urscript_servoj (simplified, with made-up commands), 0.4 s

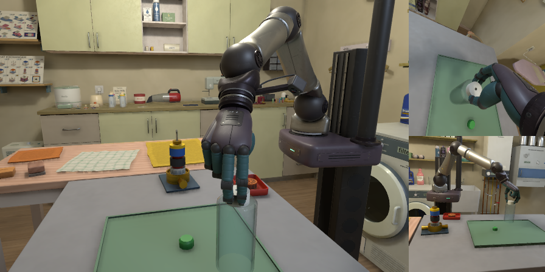R joints -40 44 17 67 1 34 -21, 456 546 1003, 0 0 -100, 36 93 0, 32, tips 15 21 124, 24 68 125, 6 68 125, -10 42 57, -22 42 51. Torso joints 664. Base. Camera 549 941 1187, -9 -97 -22, -100 10 0
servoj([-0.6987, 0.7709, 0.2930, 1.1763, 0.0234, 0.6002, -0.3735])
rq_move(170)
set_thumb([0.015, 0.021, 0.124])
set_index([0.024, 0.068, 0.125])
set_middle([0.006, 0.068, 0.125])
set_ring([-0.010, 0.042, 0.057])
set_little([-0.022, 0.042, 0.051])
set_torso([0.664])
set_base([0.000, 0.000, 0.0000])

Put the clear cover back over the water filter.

servoj([-0.6246, 0.6397, 0.2803, 1.3121, 0.0480, 0.5895, -0.3488])
rq_move(210)
set_thumb([0.016, 0.038, 0.120])
set_index([0.023, 0.060, 0.123])
set_middle([0.005, 0.059, 0.122])
set_ring([-0.011, 0.042, 0.056])
set_little([-0.021, 0.041, 0.052])
set_base([0.000, 0.000, 0.0001])
